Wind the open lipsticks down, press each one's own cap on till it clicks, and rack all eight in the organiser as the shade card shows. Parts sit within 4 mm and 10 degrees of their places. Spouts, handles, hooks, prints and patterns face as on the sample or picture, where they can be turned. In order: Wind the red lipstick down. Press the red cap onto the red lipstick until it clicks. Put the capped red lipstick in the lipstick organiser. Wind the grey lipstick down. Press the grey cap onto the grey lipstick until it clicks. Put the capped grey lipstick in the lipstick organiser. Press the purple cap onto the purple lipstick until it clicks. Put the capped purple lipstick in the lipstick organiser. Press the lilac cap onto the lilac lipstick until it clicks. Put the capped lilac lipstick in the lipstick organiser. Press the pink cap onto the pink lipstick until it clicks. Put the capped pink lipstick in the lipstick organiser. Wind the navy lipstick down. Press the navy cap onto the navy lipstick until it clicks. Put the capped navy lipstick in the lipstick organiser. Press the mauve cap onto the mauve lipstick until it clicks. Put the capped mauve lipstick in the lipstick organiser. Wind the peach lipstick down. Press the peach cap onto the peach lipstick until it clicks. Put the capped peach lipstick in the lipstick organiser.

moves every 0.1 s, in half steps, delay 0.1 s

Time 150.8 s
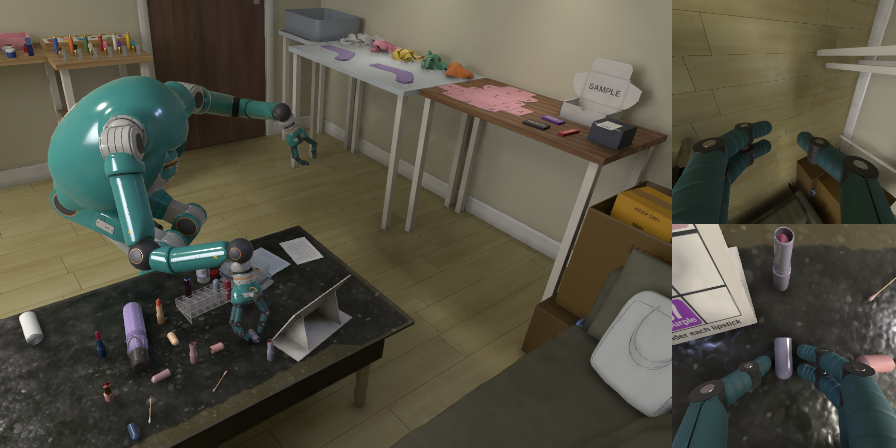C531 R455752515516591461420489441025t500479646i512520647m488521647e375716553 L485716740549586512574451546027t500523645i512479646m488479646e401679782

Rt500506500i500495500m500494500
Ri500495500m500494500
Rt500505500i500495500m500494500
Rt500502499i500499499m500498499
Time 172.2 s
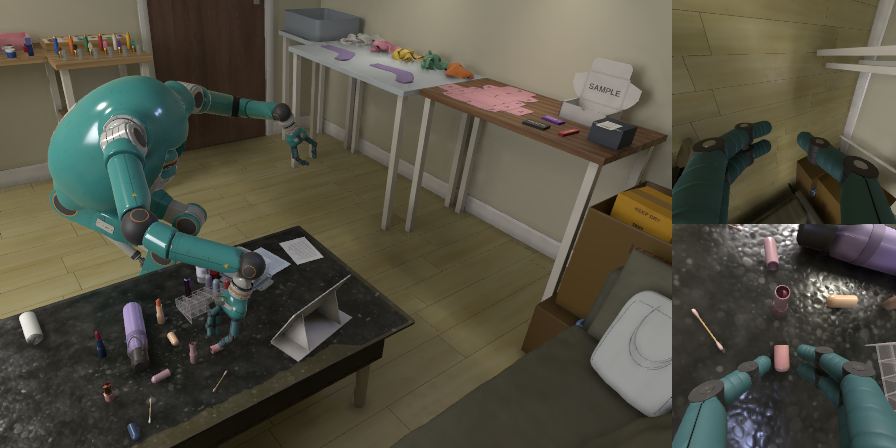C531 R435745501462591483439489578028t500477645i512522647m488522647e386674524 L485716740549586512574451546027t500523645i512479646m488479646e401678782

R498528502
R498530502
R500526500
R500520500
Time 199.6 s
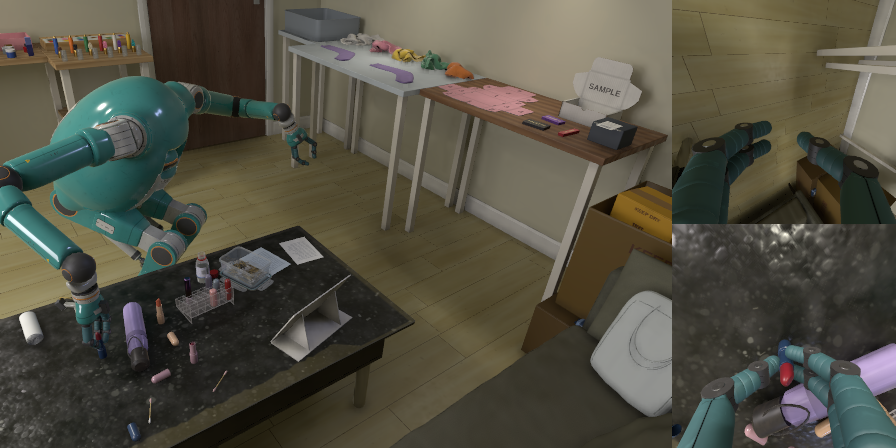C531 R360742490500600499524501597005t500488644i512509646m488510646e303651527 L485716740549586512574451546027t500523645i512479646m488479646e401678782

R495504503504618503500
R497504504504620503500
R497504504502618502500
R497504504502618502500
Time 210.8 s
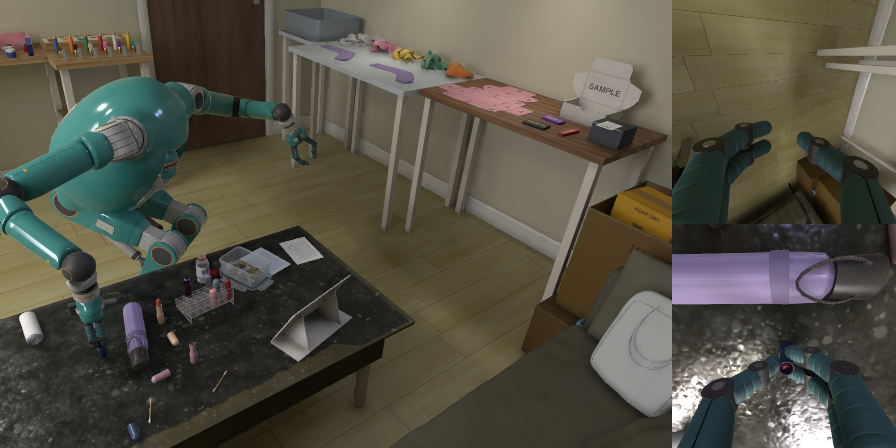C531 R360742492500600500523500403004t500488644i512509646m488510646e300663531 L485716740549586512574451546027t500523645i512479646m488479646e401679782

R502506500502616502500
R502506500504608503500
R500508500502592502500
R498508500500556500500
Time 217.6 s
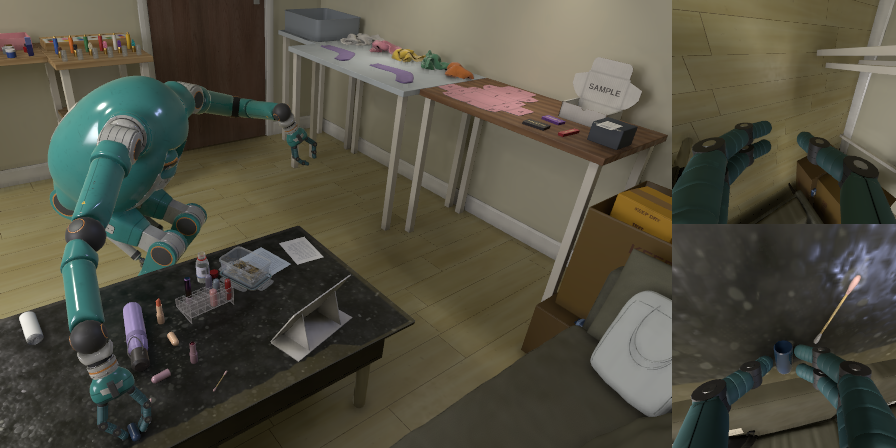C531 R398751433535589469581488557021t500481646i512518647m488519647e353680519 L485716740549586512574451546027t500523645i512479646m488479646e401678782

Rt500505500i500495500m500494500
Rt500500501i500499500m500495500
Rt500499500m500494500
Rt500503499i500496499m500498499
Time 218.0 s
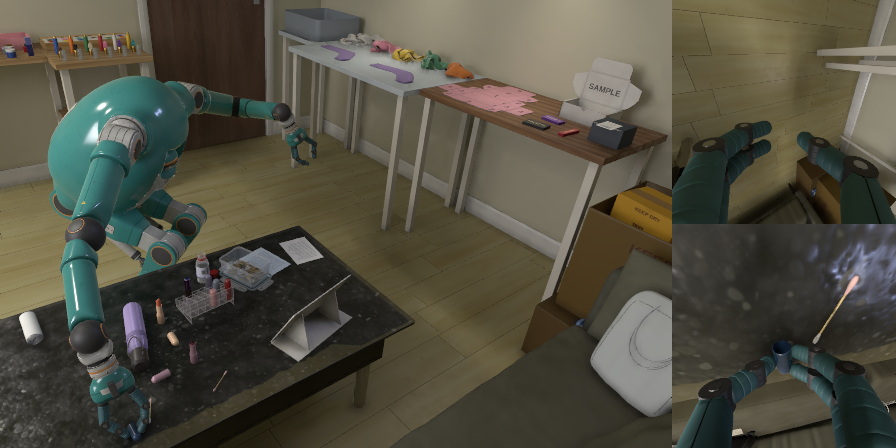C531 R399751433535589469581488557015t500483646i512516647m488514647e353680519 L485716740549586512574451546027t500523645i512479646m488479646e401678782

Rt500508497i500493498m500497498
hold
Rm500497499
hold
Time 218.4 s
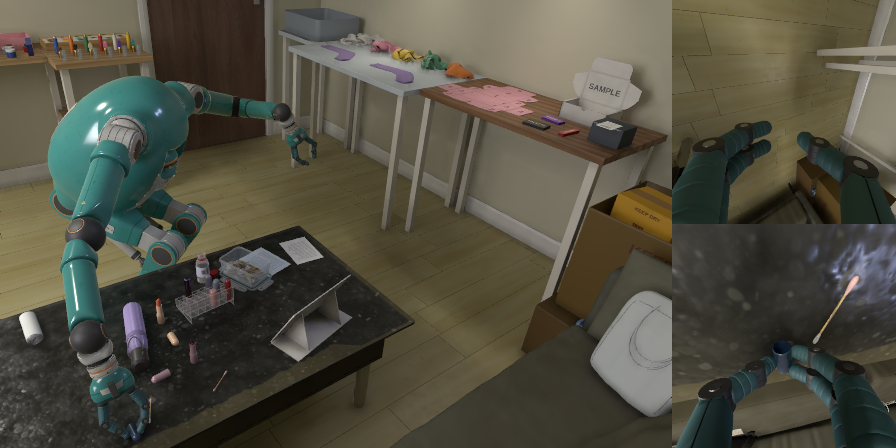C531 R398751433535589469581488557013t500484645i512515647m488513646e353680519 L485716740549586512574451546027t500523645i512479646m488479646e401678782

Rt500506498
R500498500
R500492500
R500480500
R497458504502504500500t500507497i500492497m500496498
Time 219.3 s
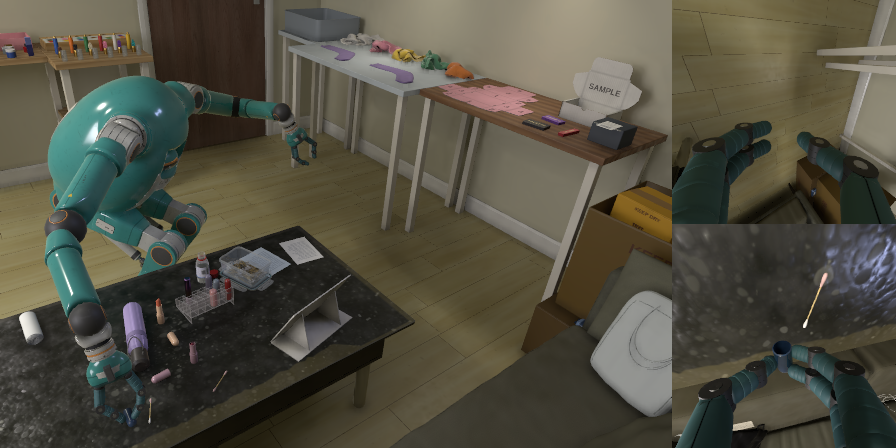C531 R396739437528590468589488544011t500485645i512515647m488512646e338669517 L485716740549586512574451546027t500523645i512479646m488479646e401679782

R466480548509554508500e453454499
R464486550507560507500
R461492554505564507500
R459496555502566509500
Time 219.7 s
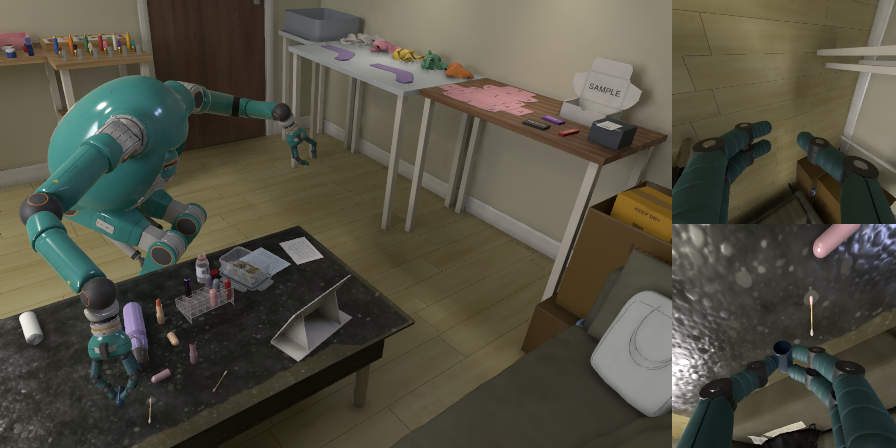C531 R388735448509593464600491504011t500485645i512515647m488512646e328660517 L485716740549586512574451546027t500523645i512479646m488479646e401678782

R456502559498570508500
R456508561492572509500
R453516564486574508500
R453530564482574507500
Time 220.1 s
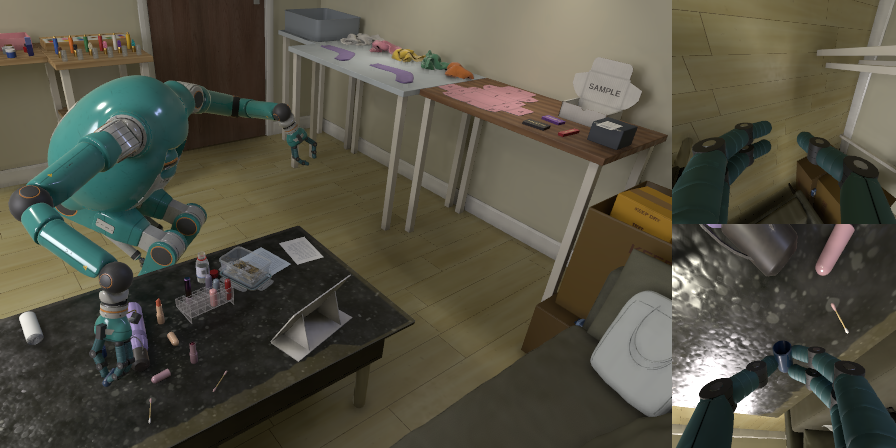C531 R378736461485591461588495453011t500485645i512515647m488512646e325659518 L485716740549586512574451546027t500523645i512479646m488479646e401678782

R456540559480568506500
R472542539485546503500
R486538520491524502500
R495524507498510502500
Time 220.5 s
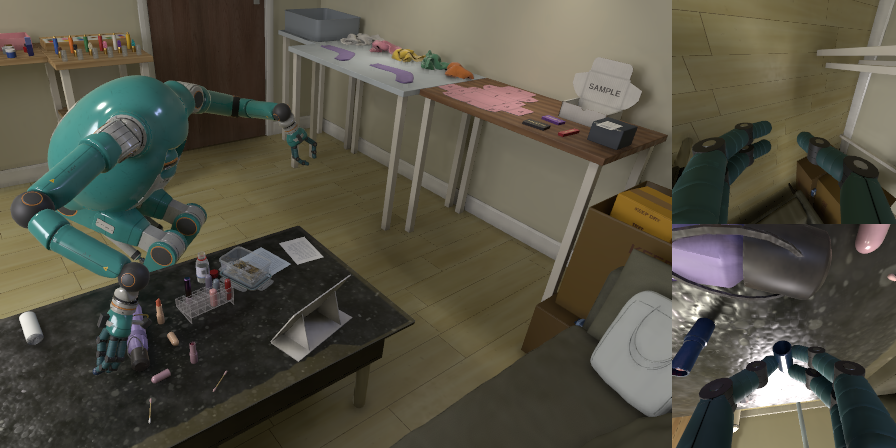C531 R370744472466585460563488423011t500485645i512515647m488512646e326664518 L485716740549586512574451546027t500523645i512479646m488479646e401678782

hold
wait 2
R500500500
hold
R500502500498506500500
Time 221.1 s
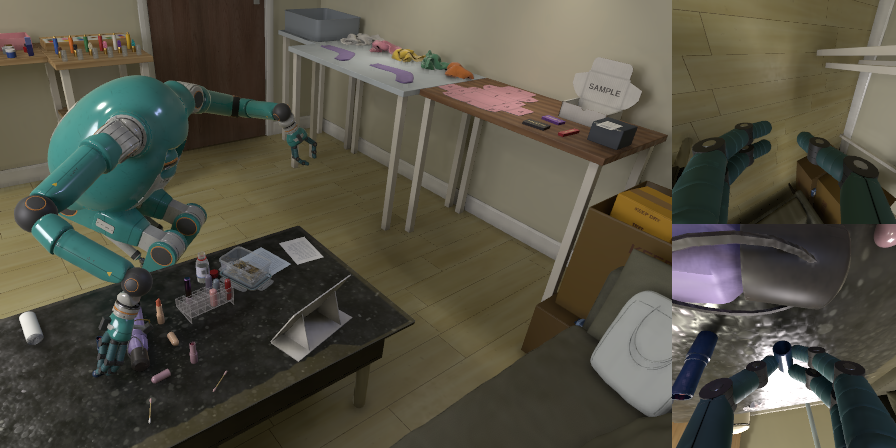C531 R369746472465585460561488421011t500485645i512515647m488512646e327665518 L485716740549586512574451546027t500523645i512479646m488479646e401678782

R498504500496512499500
R498510500498510500500
R500516498498506498500i500489496m500496500
R500518498
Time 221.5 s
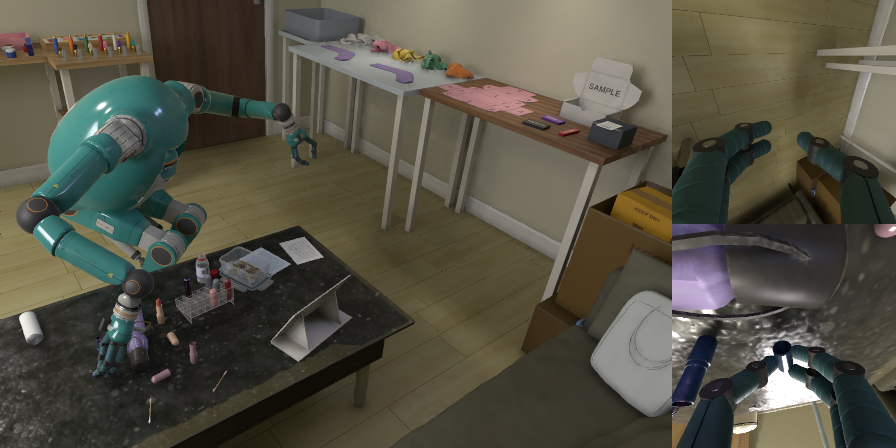C531 R369747472463584461555486418011t500485645i512515647m488512646e328667518 L485716740549586512574451546027t500523645i512479646m488479646e401678782

R500516500
R500514500
R500512500
hold
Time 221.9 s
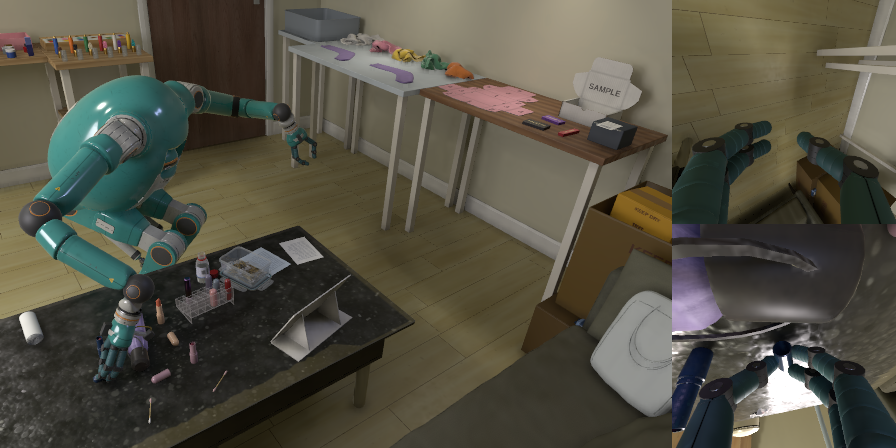C531 R369751472463584461555486417011t500485645i512515647m488511647e328669519 L485716740549586512574451546027t500523645i512479646m488479646e401678782

hold
Rt500507498i500491497m500497499
R500500500t500502499i500497499m500499499
Rt500499500i500501500m500501500
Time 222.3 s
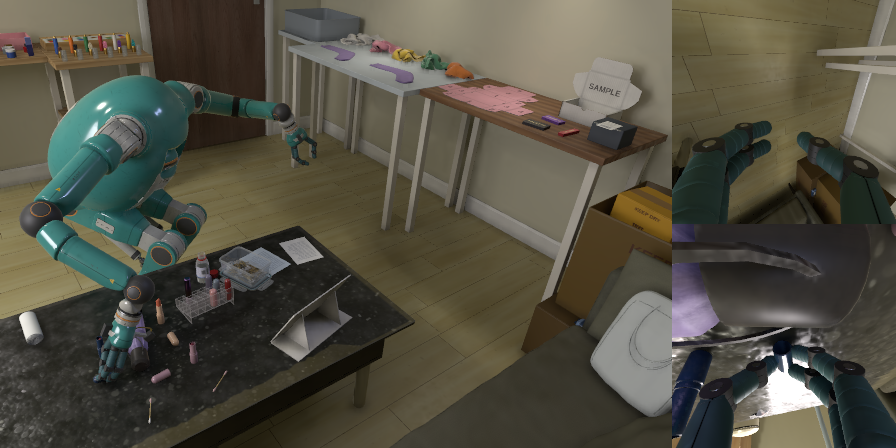C531 R369751472463584461555486417012t500485646i512515647m488511646e328669519 L485716740549586512574451546027t500523645i512479646m488479646e401678782

Rt500498500i500502500m500503500
Rt500497500i500503500m500504501
R500500500t500496500i500504500m500505501
R500492500t500494500i500505500m500508500
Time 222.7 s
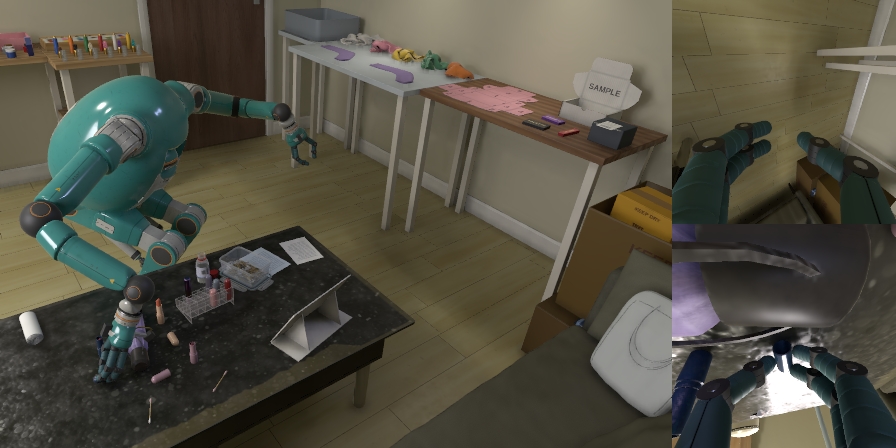C531 R369751472463584461555486417019t500481646i512518647m488515647e328669519 L485716740549586512574451546027t500523645i512479646m488479646e401678782

R500480500502500500500t500496500
R498466500505500495500
R496460499513498486500
R493474497529492467500i500500499
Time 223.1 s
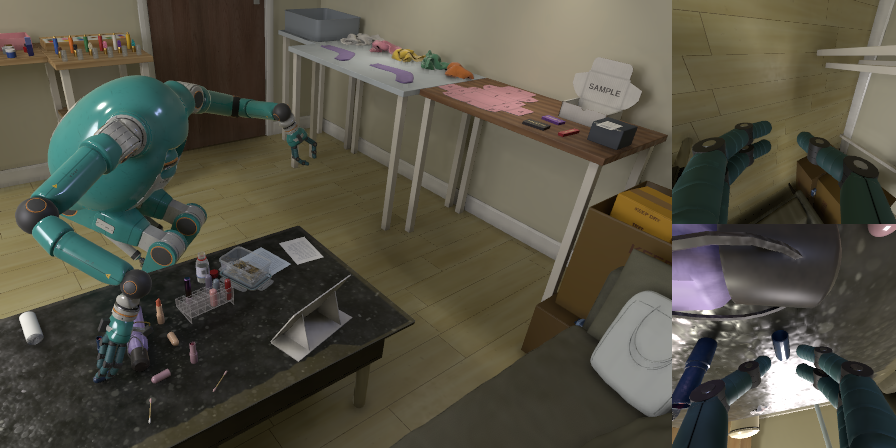C531 R369745472468588465554487417027t500477646i512522647m488521647e324665519 L485716740549586512574451546027t500523645i512479646m488479646e401678782

R489488492540488449500
R486494487544488439500
R486498487542486439500
R488502489540486441500
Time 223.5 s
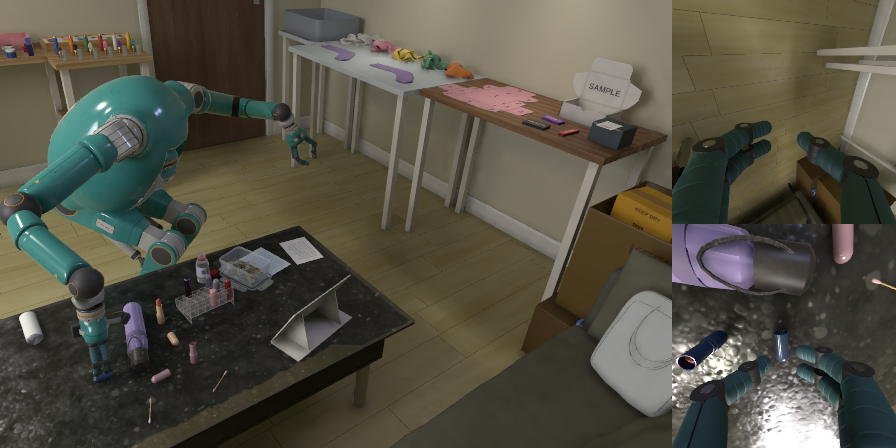C531 R367743471509599495557491419027t500477646i512521646m488521647e311670526 L485716740549586512574451546027t500523645i512479646m488479646e401678782

R491504492535488446500
R494506497524490462500
R496506499515494476500
R500502500506498489500
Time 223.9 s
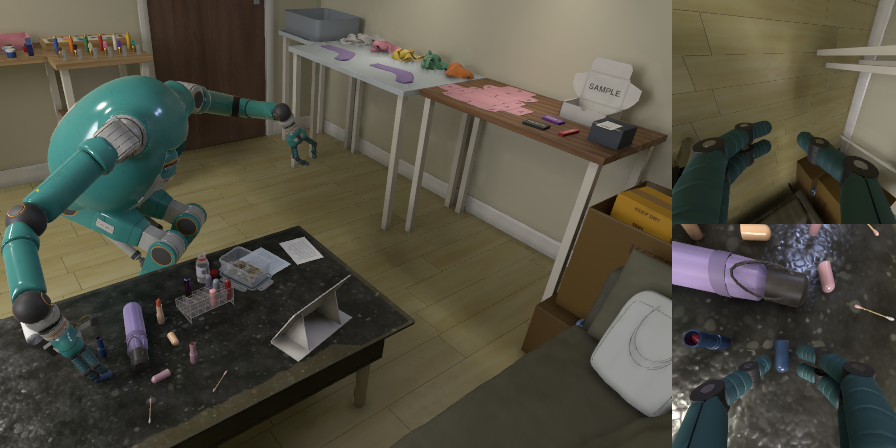C531 R365744470538591516559489420027t500477646i512521646m488521647e314678528 L485716740549586512574451546027t500523645i512479646m488479646e401678782

hold
R500500500
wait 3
R498502500
hold
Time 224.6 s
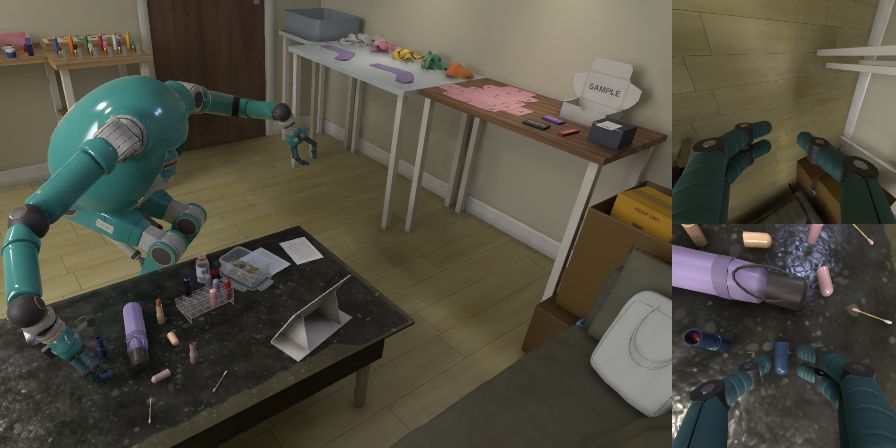C531 R366744470539591516559489420027t500477646i512521646m488521647e314678528 L485716740549586512574451546027t500523645i512479646m488479646e401678782

hold
hold
R500514500500504500500
R500528500500506500500
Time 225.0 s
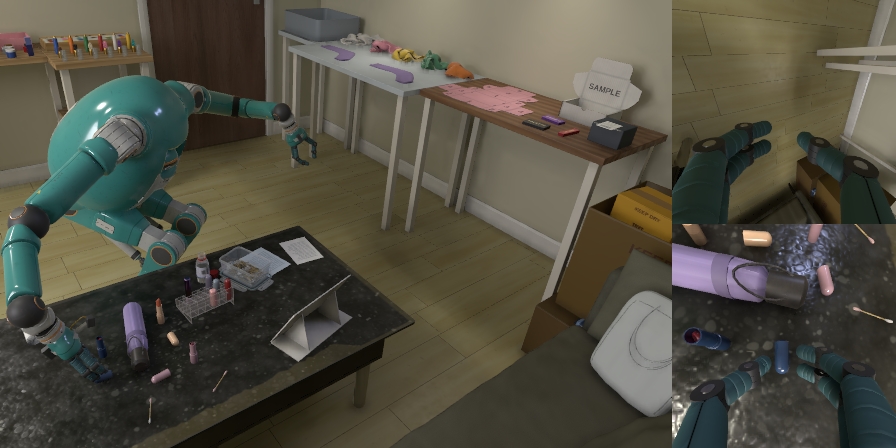C531 R365746470539591516559489420027t500477646i512521646m488521647e314679528 L485716740549586512574451546027t500523645i512479646m488479646e401678782

R500530502500504500500
R500526502500502500500
R500520500
R500514498
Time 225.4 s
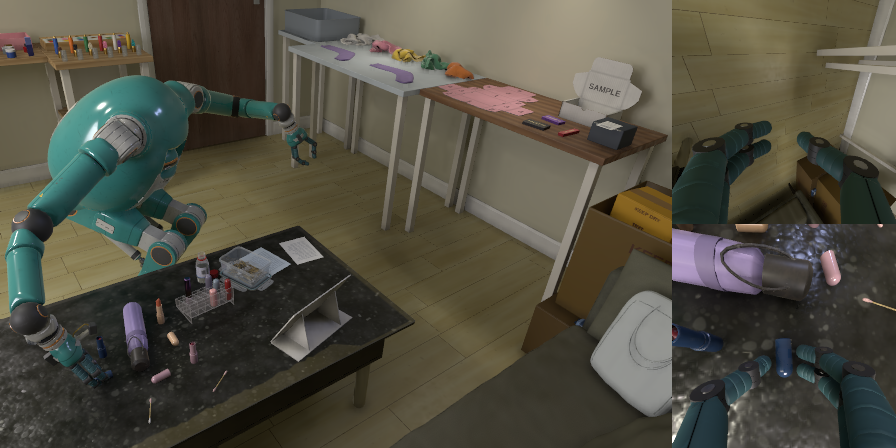C531 R365751470539591515557489418027t500477646i512521646m488521647e315682529 L485716740549586512574451546027t500523645i512479646m488479646e401678782

R500508498
R500508500
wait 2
R500504500t500504500i500496500m500495500
R500502500
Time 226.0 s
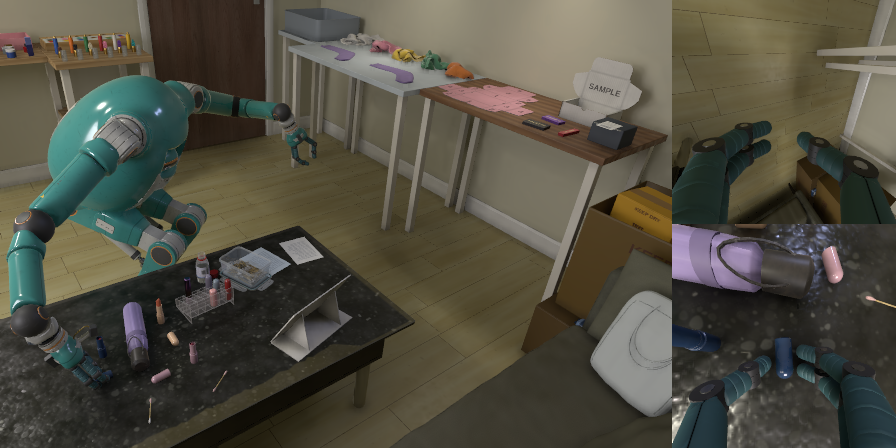C531 R365752470539591515557489419026t500478645i512521646m488521647e316682529 L485716741549586512574451546027t500523645i512479646m488479646e401678782

Rt500504500i500496500m500495500
R498502500t500504500i500496500m500495500
Rt500504500i500496500m500495500
Rt500504500i500496500m500495500
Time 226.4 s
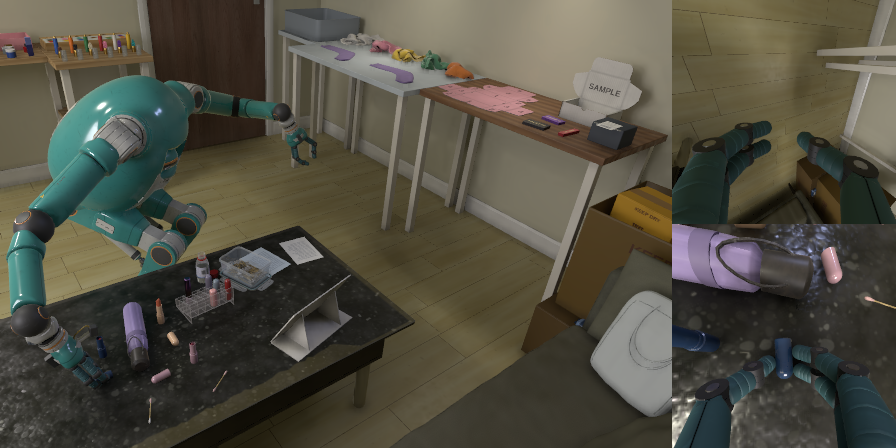C531 R365752470539591515557489419016t500483645i512516646m488517647e316682529 L485716740549586512574451546027t500523645i512479646m488479646e401678782

Rt500499500i500496500m500499500
Rt500499500i500495500
Rt500503499i500499500m500497499
Rt500508498i500499499m500494498
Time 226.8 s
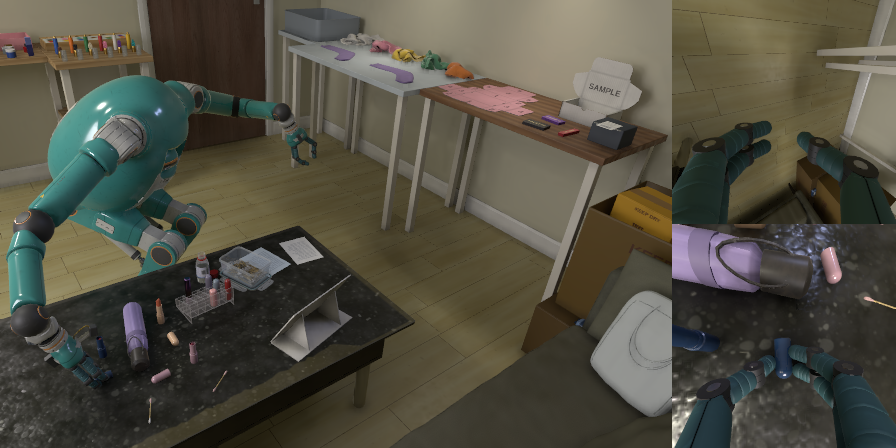C531 R365752470539591515557489419015t500483646i512513647m488517647e316682529 L485716740549586512574451546027t500523645i512479646m488479646e401678782

Ri500499499
Ri500497498
Rt500505498
R498500502
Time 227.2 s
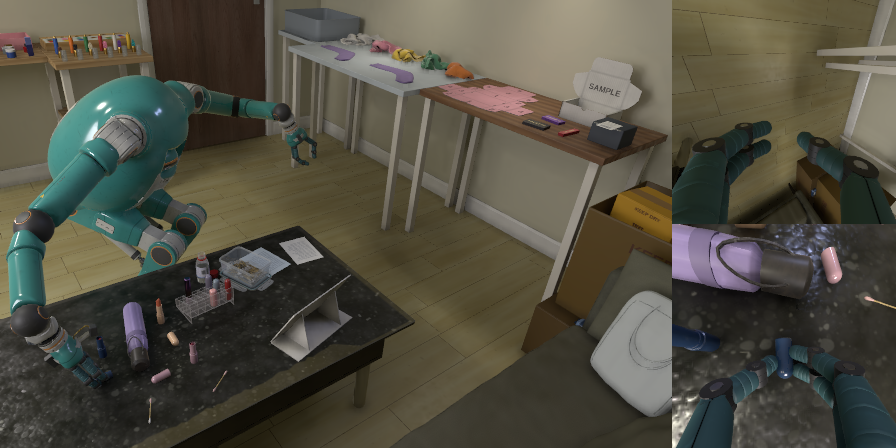C531 R365752470539591515557489419013t500485645i512513646m488516647e316682529 L485716740549586512574451546027t500523645i512479646m488479646e401678782

R498492502i500497499
R500478500500500500500m500494498
R501456504492494500500
R498440512482486501500
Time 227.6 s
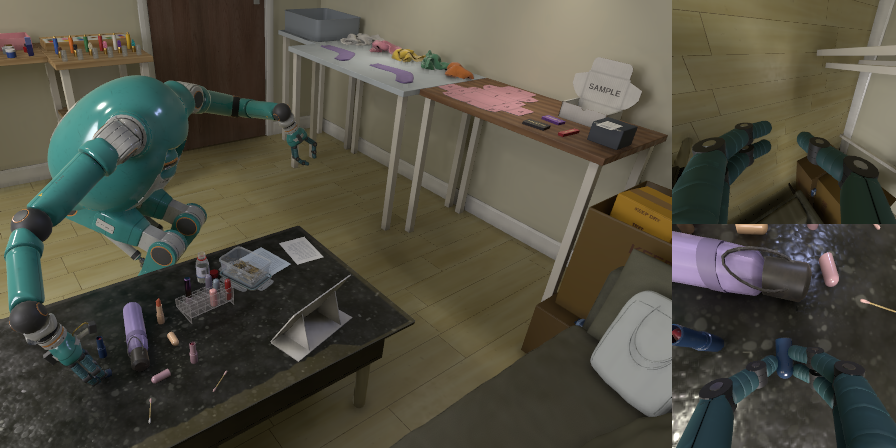C531 R365747470539591513558487420012t500485645i512513646m488516647e312680529 L485716740549586512574451546027t500523645i512479646m488479646e401678782

R492438521465474499500
R490446529451462501500
R492454533440454505500
R491462535437450508500
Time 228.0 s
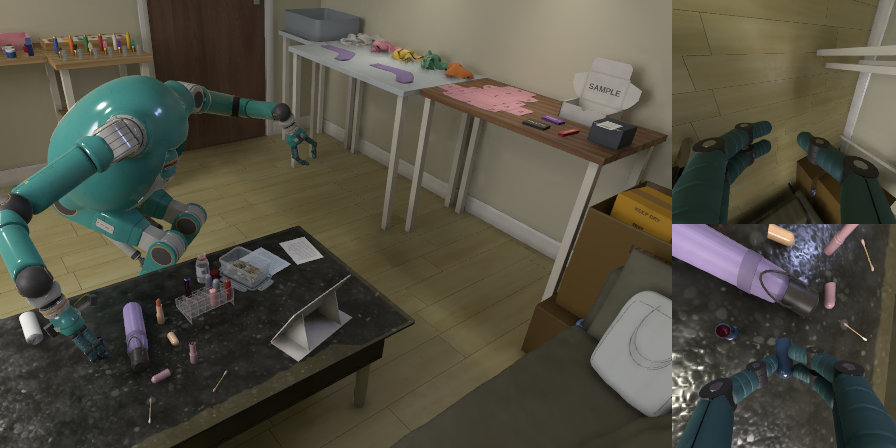C531 R364734476536593491577465447012t500485645i512512646m488516647e296673538 L485716740549586512574451546027t500523645i512479646m488479646e401678782

R490466539438450515500
R492470539437452518500e449484553
R492478539438452525500i500499500
R491484537439454529500
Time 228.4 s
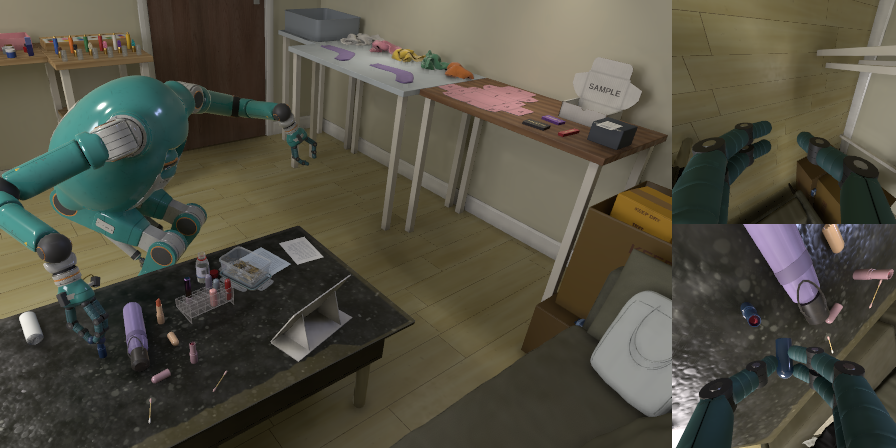C531 R362727484531587461594466499012t500485645i512513646m488516647e284669550 L485716740549586512574451546027t500523645i512479646m488479646e401678782

R491492535443458530500e470504549
R492502531449462531500t500506498i500497499m500493498e477516546
R494514519465474522500e489526537
R496520511479486512500e500524522
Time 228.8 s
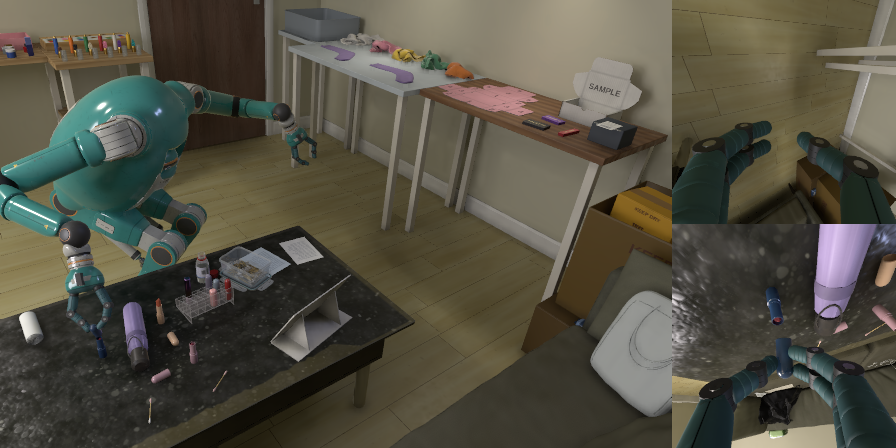C531 R360727490528575440594492534012t500485645i512512646m488516647e279672560 L485716740549586512574451546027t500523645i512479646m488479646e401678782

R499514504491494506500
hold
R500502500
hold
hold
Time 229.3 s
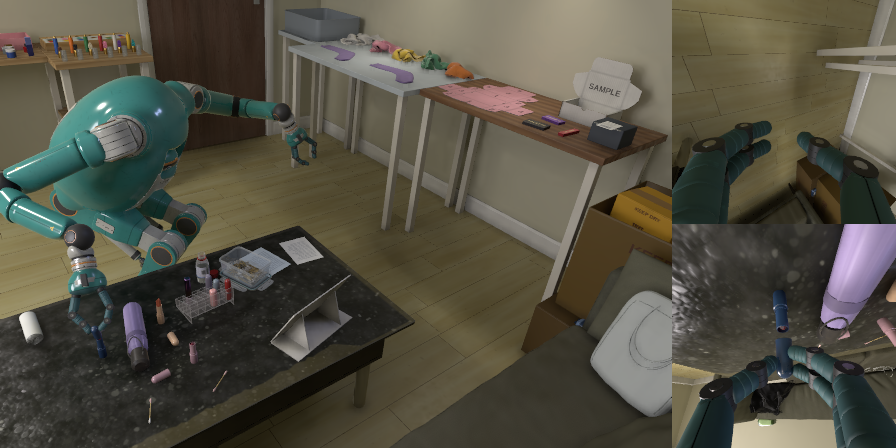C531 R360729491528573438593496537012t500485645i512512646m488516647e279673561 L485716740549586512574451546027t500523645i512479646m488479646e401678782

R500506500498500502500
R500514502495500503500
R500514502
R500510502
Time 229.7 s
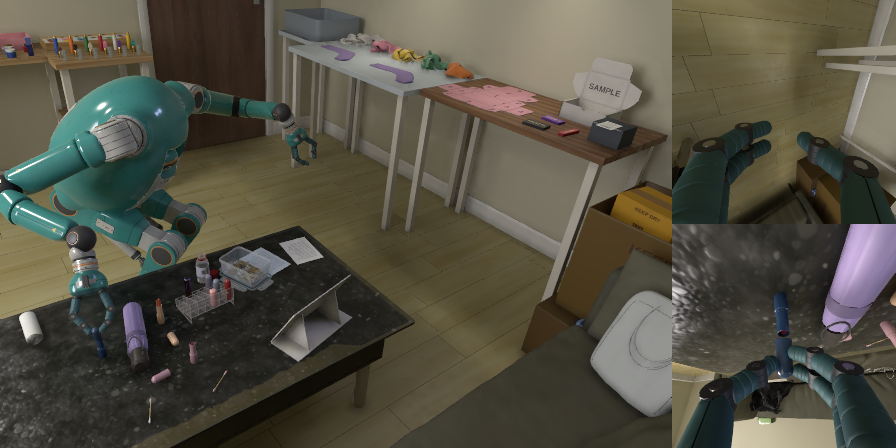C531 R360731491527572436593498537012t500485645i512512646m488516647e280676562 L485716740549586512574451546027t500523645i512479646m488479646e401678782

R497506504
R497502506
R498500508
R498502508496500499500
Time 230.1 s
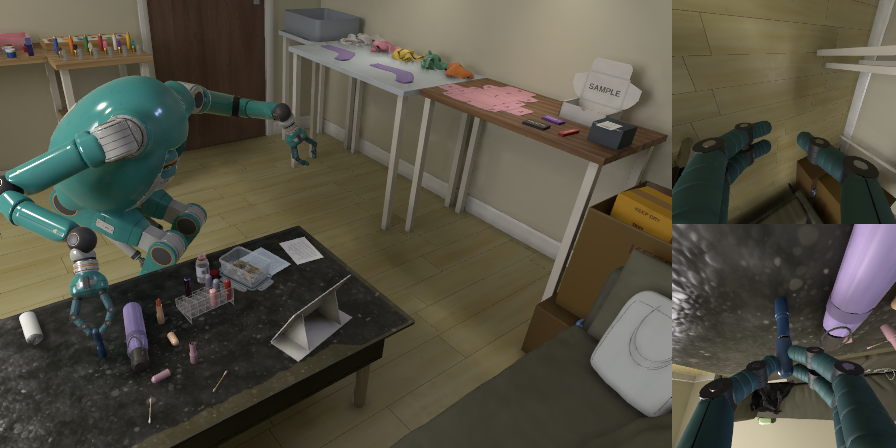C531 R360732492527572436593498537012t500485645i512512646m488516647e279676563 L485716740549586512574451546027t500523645i512479646m488479646e401678782

R497504506490500498500
R499506506488500498500
R499506504488500498500
R500504502489500496500
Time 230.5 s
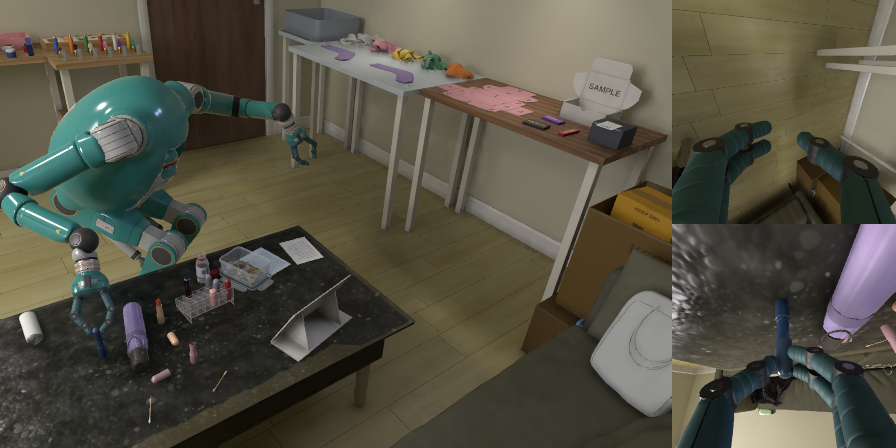C531 R359733493528566431593499537012t500485645i512512646m488516647e279681569 L485716740549586512574451546027t500523645i512479646m488479646e401678782

R500504502
hold
hold
hold
R500508502486502497500
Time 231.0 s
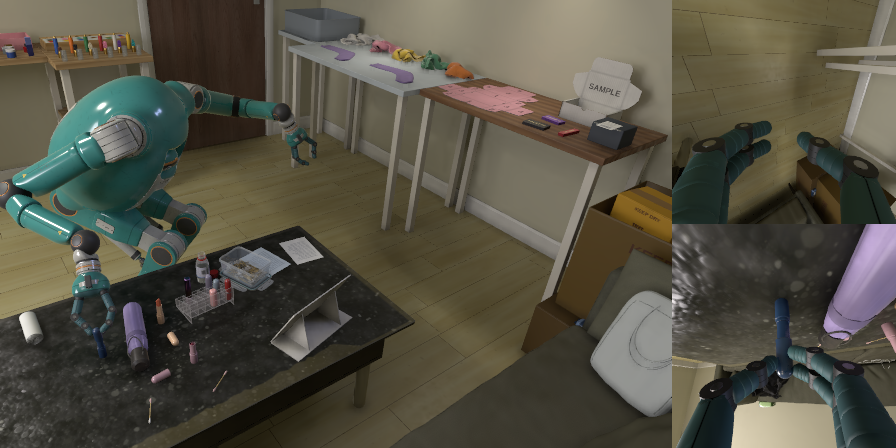C531 R359733493529564429593499537012t500485645i512512646m488516647e279683571 L485716740549586512574451546027t500523645i512479646m488479646e401678782

R499516504475502493500
R497524506475500493500t500507497m500492497
R497526506481500494500
R499522504488500498500
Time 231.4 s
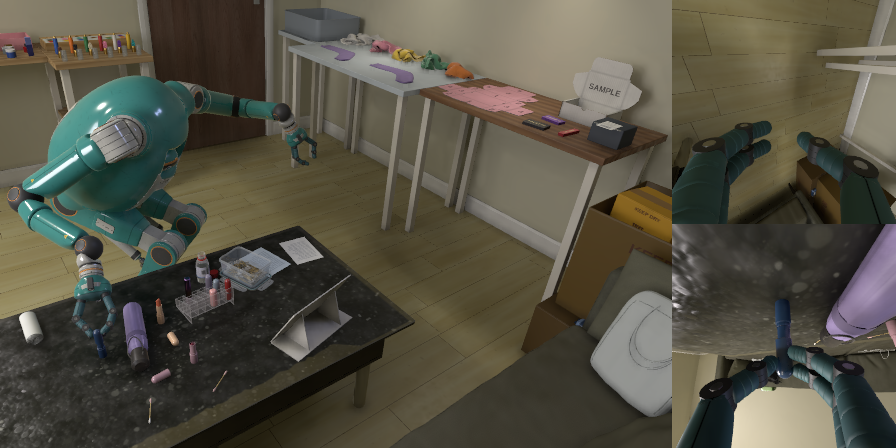C531 R359737494531551420593501537012t500486645i512512646m488516647e283694586 L485716740549586512574451546027t500523645i512479646m488479646e401678782

R502516502494500499500
hold
R500504500
hold
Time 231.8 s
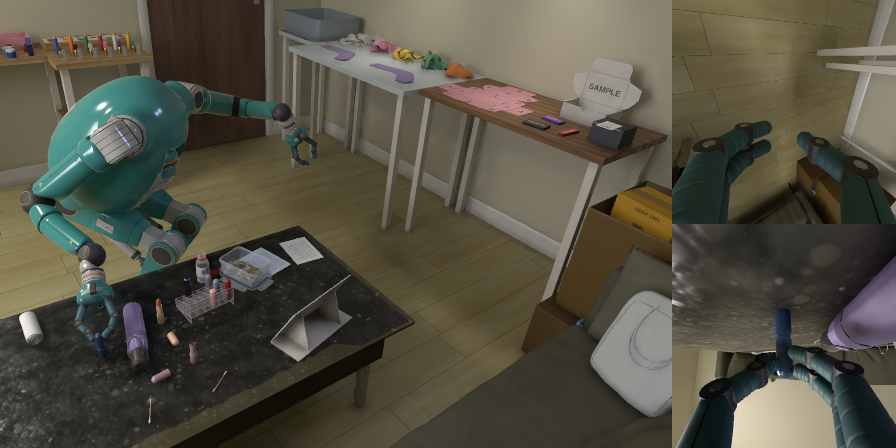C531 R359739494532547418593501537012t500486645i512512646m488516647e285697589 L485716740549586512574451546027t500523645i512479646m488479646e401678782

hold
R500500502t500505498i500498500m500494498
R498498502t500502500i500499500m500498500
Rt500499500i500501500m500501500
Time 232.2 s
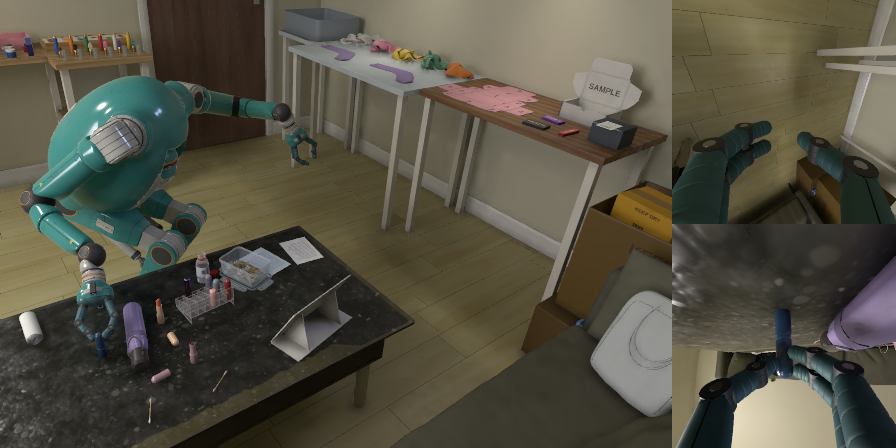C531 R359739494532548418593501537012t500485645i512512646m488516647e285697589 L485716740549586512574451546027t500523645i512479646m488479646e401678782

Rt500498500i500502500m500502500
Rt500497500i500504500m500503500
R500498500t500496500i500505500m500504500
R500490502t500495500i500506500
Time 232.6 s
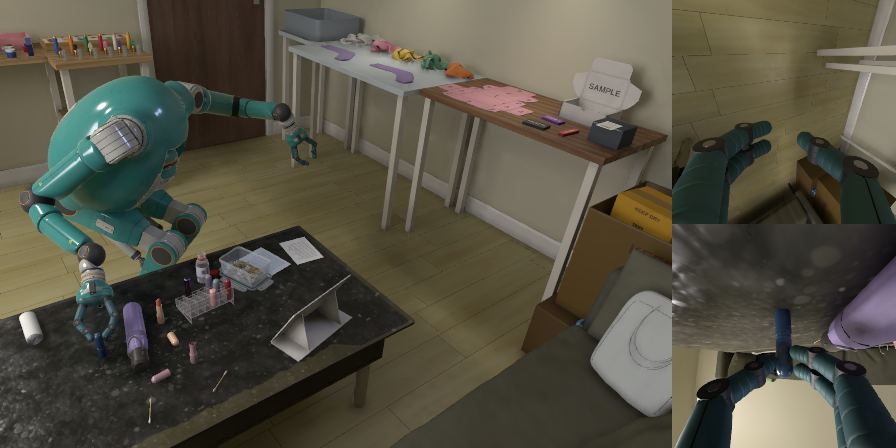C531 R359739494532548418593501537019t500482645i512516646m488520647e285697589 L485716740549586512574451546027t500523645i512479646m488479646e401678782

R499482504t500496500i500505500
R497468506508502500500t500497500i500504500
R497460507518504501500
R498468500534506504500
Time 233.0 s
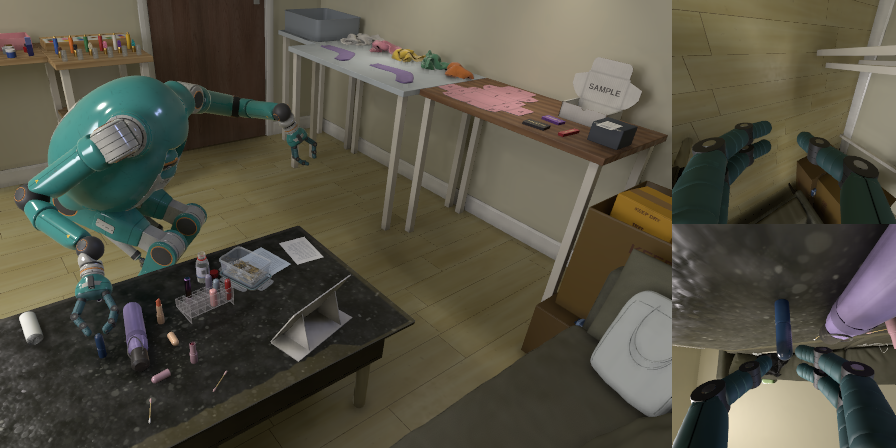C531 R358733496530553421594499535027t500478645i512521646m488522647e281691584 L485716740549586512574451546027t500523645i512479646m488479646e401678782

R502482492550508506500m500500499
R504490491556510507500
R504492491557514509500
R504494489559516509500e532438396
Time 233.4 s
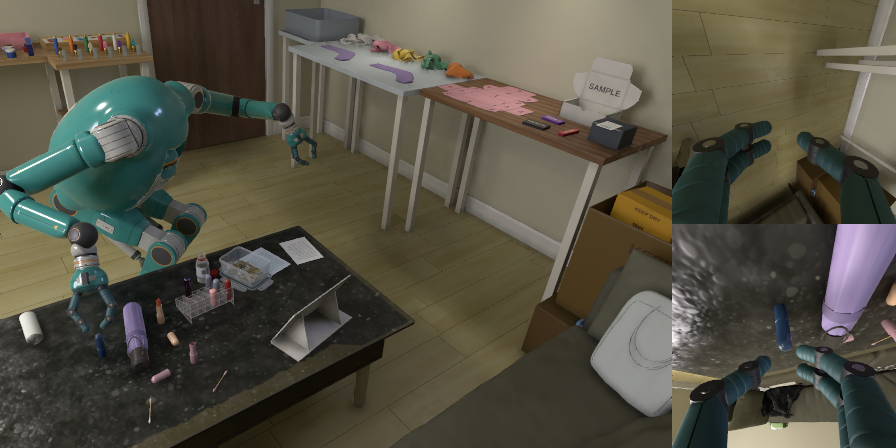C531 R358731494520581445597492525027t500477645i512521646m488521646e280672558 L485716740549586512574451546027t500523645i512479646m488479646e401678782

R507494487561518512500
R507496487564520514500
R507498487564520516500
R506500489548514513500
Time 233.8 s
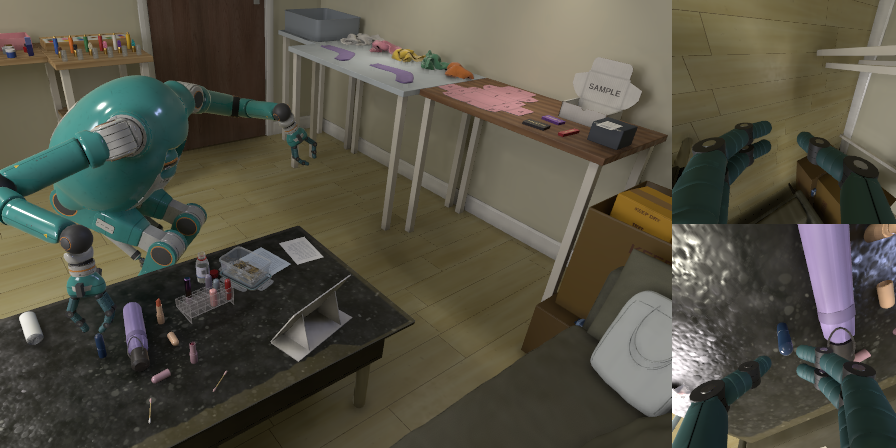C531 R359731491505599486600496506027t500477645i512522646m488521646e293663537 L485716740549586512574451546027t500523645i512479646m488479646e401678782

R505502495531510510500
R502504498515504505500
hold
hold
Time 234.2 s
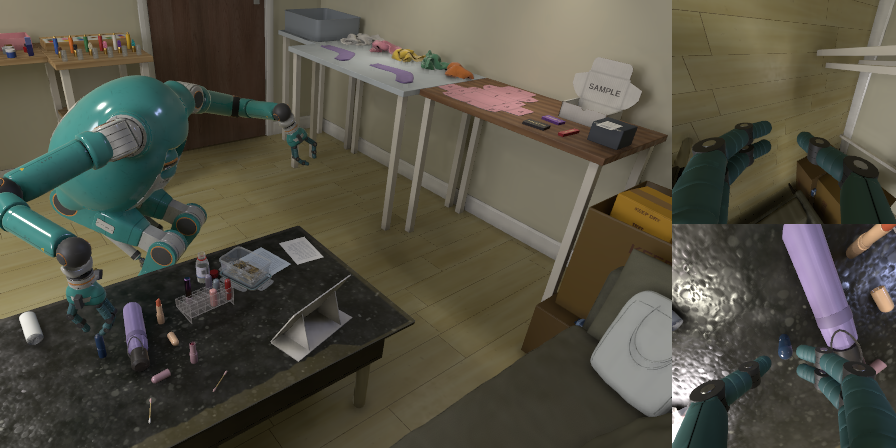C531 R359731491500600500600500501027t500477645i512522646m488521646e299662532 L485716740549586512574451546027t500523645i512479646m488479646e401678782

hold
R498512500
R498526500
R498528500
R500524500
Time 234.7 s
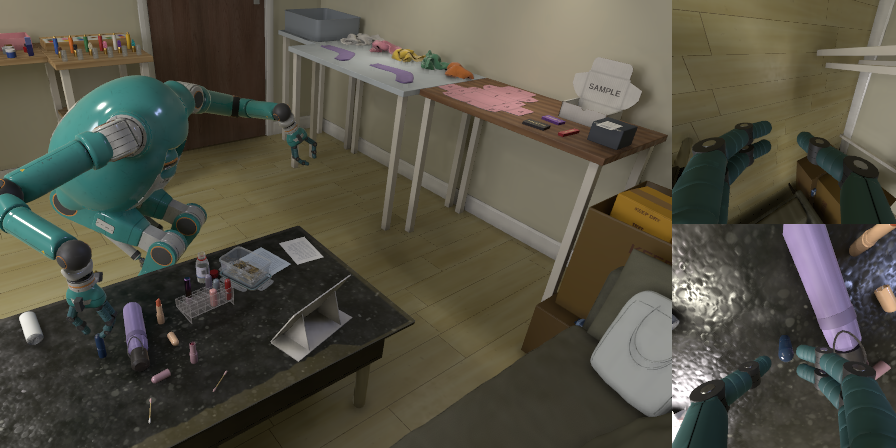C531 R359735491500600500600500501027t500477645i512522646m488521646e299664532 L485716740549586512574451546027t500523645i512479646m488479646e401678782

R500520500
R500514500
R500508500
R500506500
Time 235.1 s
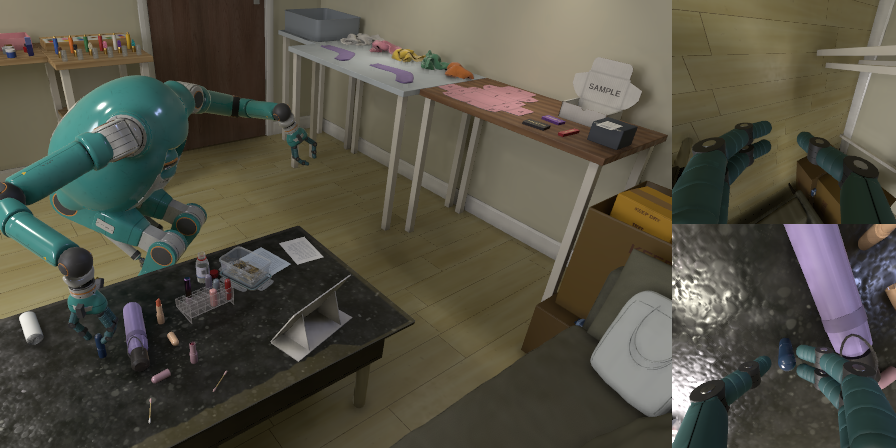C531 R359738491500600500600500501027t500477645i512522646m488521646e299665532 L485716740549586512574451546027t500523645i512479646m488479646e401678782

hold
hold
hold
Rt500505500i500496500m500496500
R500498500
